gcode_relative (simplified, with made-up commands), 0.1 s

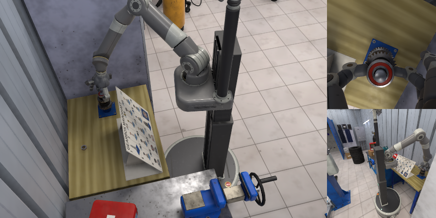R 615 -133 137, 17 9 -98, 51 -86 1, 44, tips 0 -37 156, 30 95 176, 0 31 156, -30 94 176. Base. Camera 199 1192 1513, 2 -65 -76, -100 3 -6

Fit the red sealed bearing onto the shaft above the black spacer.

G91 G1 X0.1 Y0.0 Z4.9 A0.0 B0.0 C0.0 S30.5
M100 (thumb) 0.0 -11.0 2.0
M100 (middle) 0.0 14.0 5.0
